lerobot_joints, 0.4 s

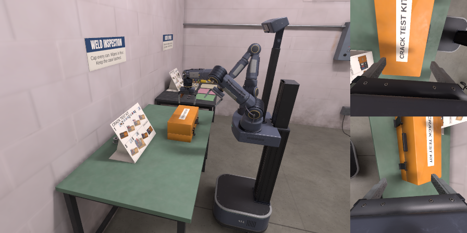R joints -61 5 -59 144 -13 0 -84, 375 -160 245, 56 25 -79, 82 1 58, 110. L joints -5 50 33 70 -42 80 -47, 545 43 283, 0 0 -100, -100 -1 0, 110. Torso joints 594. Base. Camera 263 1494 804, 23 -89 -40, -97 -26 2
{"right_j1.pos": -61.4, "right_j2.pos": 5.4, "right_j3.pos": -59.0, "right_j4.pos": 143.6, "right_j5.pos": -13.4, "right_j6.pos": -0.1, "right_j7.pos": -83.7, "right_grip.pos": 100, "left_j1.pos": -5.3, "left_j2.pos": 49.8, "left_j3.pos": 32.6, "left_j4.pos": 70.1, "left_j5.pos": -42.3, "left_j6.pos": 80.3, "left_j7.pos": -46.6, "left_grip.pos": 100, "t1.pos": 594.2, "forward.pos": 0.0, "left.pos": 0.0, "turn_left.pos": 0.0}

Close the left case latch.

{"done": true}
